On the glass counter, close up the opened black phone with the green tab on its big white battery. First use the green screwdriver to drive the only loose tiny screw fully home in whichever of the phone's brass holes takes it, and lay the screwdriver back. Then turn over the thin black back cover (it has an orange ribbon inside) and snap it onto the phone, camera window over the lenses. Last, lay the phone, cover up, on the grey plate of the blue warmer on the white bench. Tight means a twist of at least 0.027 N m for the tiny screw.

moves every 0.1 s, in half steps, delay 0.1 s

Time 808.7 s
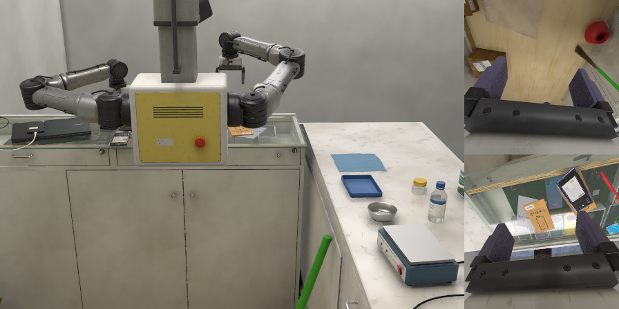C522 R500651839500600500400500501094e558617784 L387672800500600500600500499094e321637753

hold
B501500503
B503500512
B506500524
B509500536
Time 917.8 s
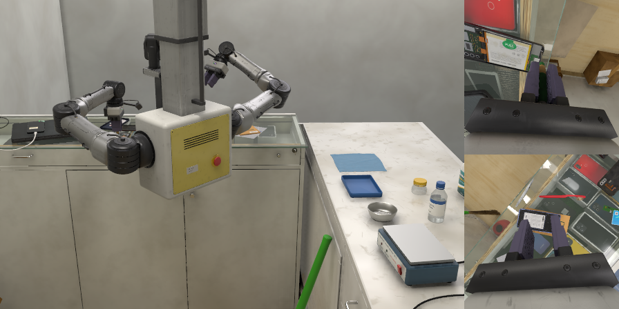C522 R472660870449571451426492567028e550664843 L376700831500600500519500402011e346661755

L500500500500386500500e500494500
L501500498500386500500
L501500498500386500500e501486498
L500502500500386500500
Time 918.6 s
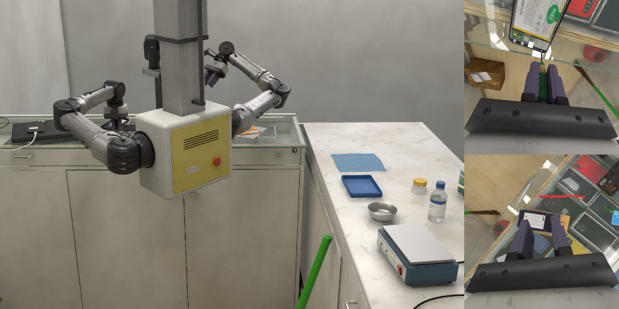C522 R472660870449571451426492567028e550664843 L376700831500600500597500525011e347658755

L500500500501386498500e501488498
L500502500500386500500
L500498500500386500500
L502498501500386500500e502488499
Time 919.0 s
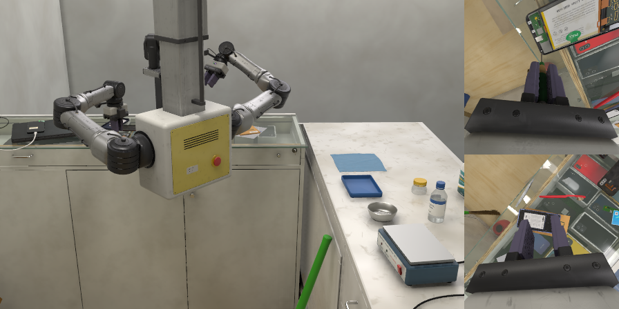C522 R472660870449571451426492567028e550664843 L376700831500600500548500588011e347657755

L500500500500386500500
L499500502500386500500e504484499
L499500502500386500500
L500498500500386500500
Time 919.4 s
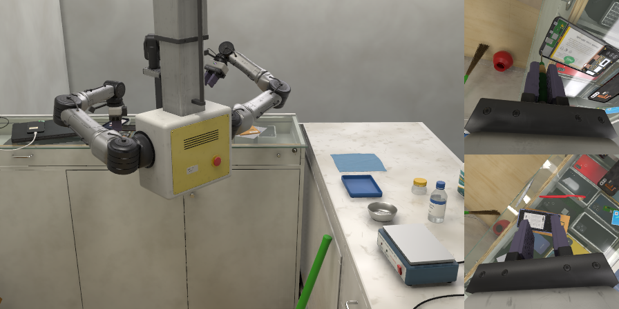C522 R472660870449571451426492567028e550664843 L376700831500600500469500595011e348654755

L500500500500394500500e503484497
L500502500500432500500
hold
L500502500500496500500
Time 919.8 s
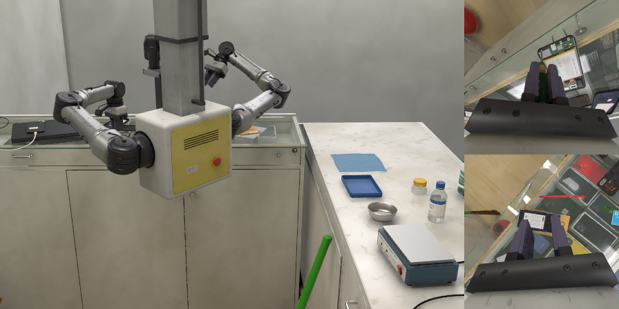C522 R472660870449571451426492567028e550664843 L376701831500600500427500568011e348652755

hold
L500502500
L500502500
hold
hold
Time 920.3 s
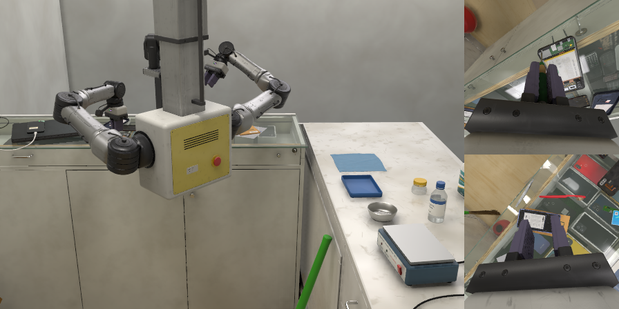C522 R472660870449571451426492567028e550664843 L376701831500600500427500568011e348652755

hold
hold
L500500500
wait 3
L500502500
hold
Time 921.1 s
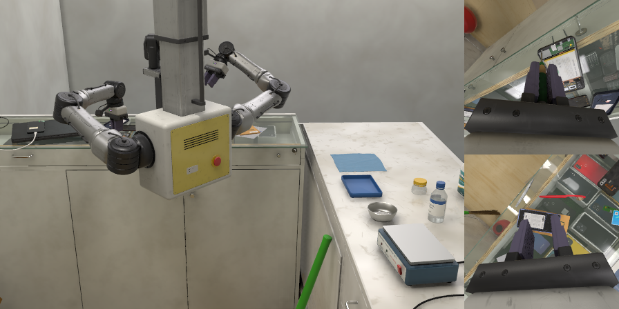C522 R472660870449571451426492567028e550664843 L376701831500600500427500568011e348652755

hold
hold
hold
L500500500
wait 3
L498502499
hold
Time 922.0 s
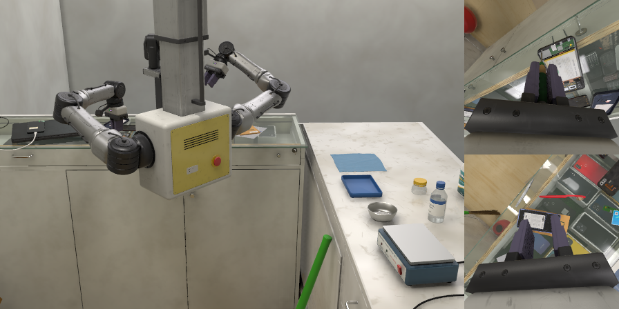C522 R472660870449571451426492567028e550664843 L376701831500600500427500568011e348652755

hold
L500502500
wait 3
L500500500
hold
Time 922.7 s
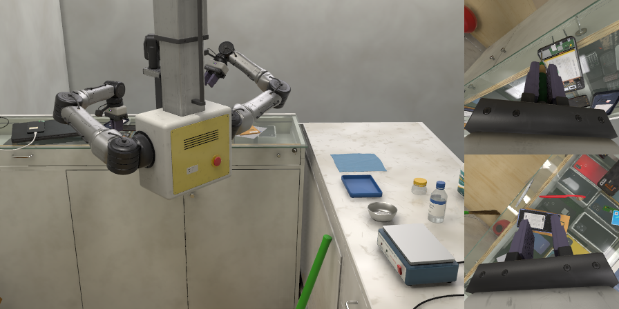C522 R472660870449571451426492567028e550664843 L376701831500600500427500568011e348652755

hold
hold
L500502500
hold
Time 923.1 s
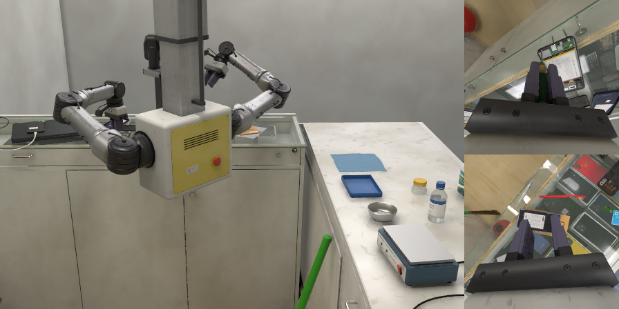C522 R472660870449571451426492567028e550664843 L376701831500600500427500568011e348652755

L500502500
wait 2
L500508500
L501514498500508500500
L501514498500544500500
L501514498500586500500
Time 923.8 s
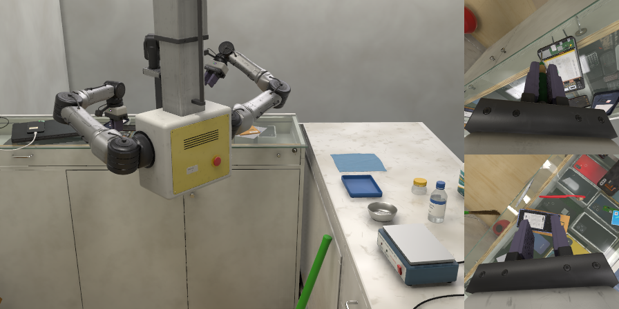C522 R472660870449571451426492567028e550664843 L376701831500600500430500572011e348653754

L501514498500610500500
L501514498500614500500e496518501
L501514498500616500500e496512499
L501514498500616500500e496514499
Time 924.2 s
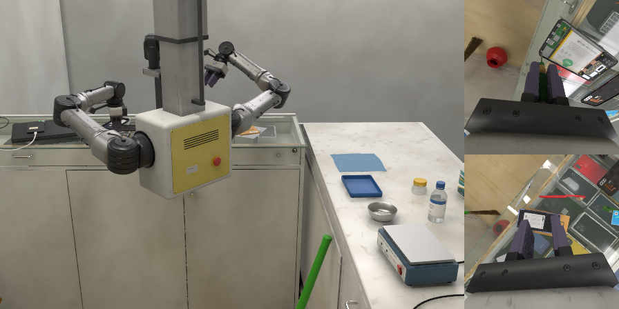C522 R472660870449571451426492567028e550664843 L376701831500600500488500599011e347655755

L501514498500616500500e496518501
L501514498500616500500e496520501
L501514498500616500500e496514499
L501514498500616500500
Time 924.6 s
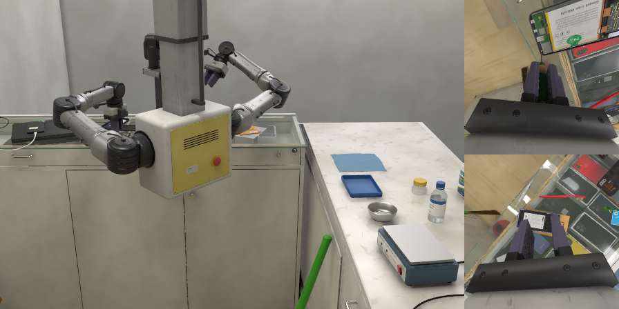C522 R472660870449571451426492567028e550664843 L376701831500600500572500570011e347657755

L501514498500614500500
L501514498500614500500
L501514498500616500500e498512501
L501514498500616500500e498508499
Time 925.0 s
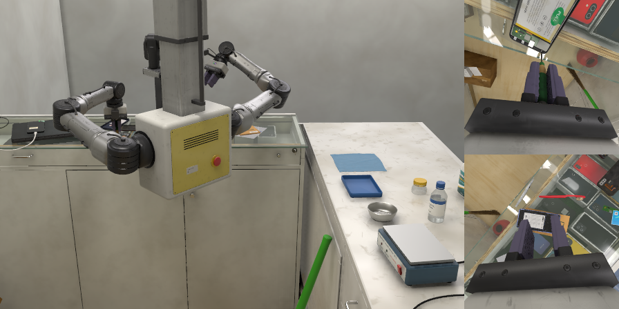C522 R472660870449571451426492567028e550664843 L376701831500600500600500496011e346660755

L501514498499616502500
L501514498499616502500
L501514498500616500500
L501514498498616499500e499514502
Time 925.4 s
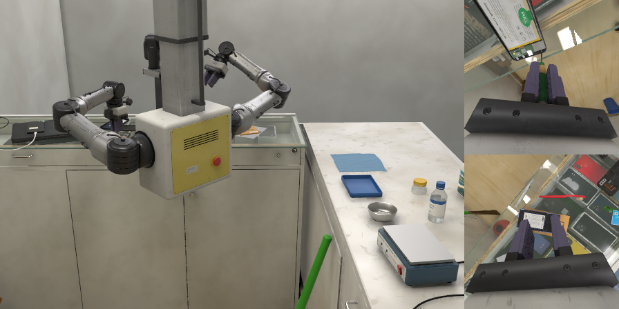C522 R472660870449571451426492567028e550664843 L375701831500600501573500431011e346661755

L501514498498616499500e500506500
L503514497500616500500
L503514497500616500500
L503514497500616500500
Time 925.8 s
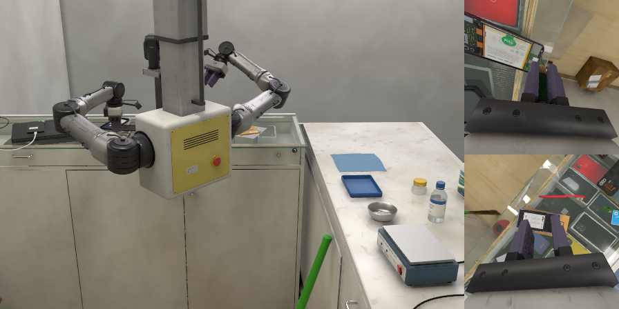C522 R472660870449571451426492567028e550664843 L375701831500600501489501401011e346662755

L502514499498616499500e500508500
L502514499498616499500
L501514498500616500500
L501514496500614500500
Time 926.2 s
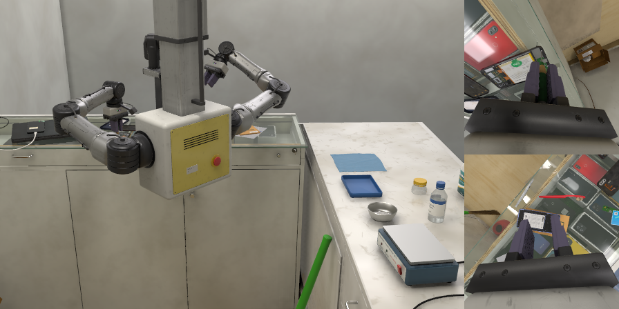C522 R472660870449571451426492567028e550664843 L375701831500600500420500440011e346663755

L501514496500616500500e498506499
L502514499498608501500
L502514499498570499500
L503514497500528500500
